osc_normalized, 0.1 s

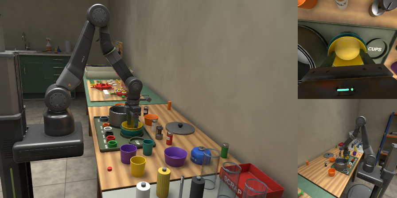R 425 -49 53, 0 0 -100, 17 -99 0, 78. Base. Camera 142 -1135 533, 31 91 -28, 95 -30 6

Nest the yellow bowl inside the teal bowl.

[-0.002, 0.001, -0.010, 0.000, 0.000, 0.000, -0.46, 0.000, 0.000, 0.000]
